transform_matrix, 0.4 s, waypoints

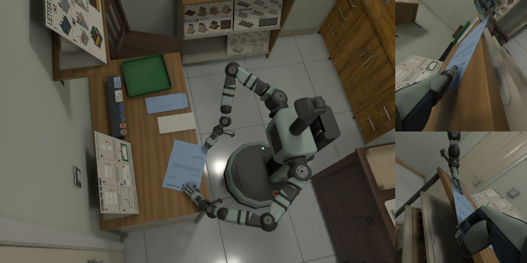R 459 -83 817, 27 22 -94, 72 60 35, 0, tips 18 37 67, 15 37 103, 5 37 63, -8 34 55. L 595 183 787, 14 -19 -97, -53 82 -24, 25, tips 46 -87 62, 22 -120 80, 3 -130 84, -15 -121 81. Base. Camera 761 473 2589, -13 -35 -93, -98 19 7
right matrix: -0.639 0.720 0.269 0.459 0.769 0.600 0.220 -0.083 -0.003 0.347 -0.938 0.817; gripper: 0.000; thumb: 0.018 0.037 0.067; index: 0.015 0.037 0.103; middle: 0.005 0.037 0.063; ring: -0.008 0.034 0.055
left matrix: -0.838 -0.527 0.142 0.595 -0.545 0.815 -0.195 0.183 -0.013 -0.241 -0.971 0.787; gripper: 0.025; thumb: 0.046 -0.087 0.062; index: 0.022 -0.120 0.080; middle: 0.003 -0.130 0.084; ring: -0.015 -0.121 0.081
base: 0.000 0.000 0.000

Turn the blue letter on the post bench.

right matrix: -0.639 0.721 0.268 0.476 0.770 0.600 0.219 -0.123 -0.003 0.346 -0.938 0.817; index: 0.014 0.039 0.104; ring: -0.008 0.034 0.056
left matrix: -0.839 -0.533 0.107 0.544 -0.544 0.822 -0.168 0.191 0.002 -0.199 -0.980 0.777; gripper: 0.010; thumb: 0.047 -0.087 0.062; index: 0.021 -0.115 0.087; middle: 0.007 -0.118 0.097; ring: -0.014 -0.118 0.086
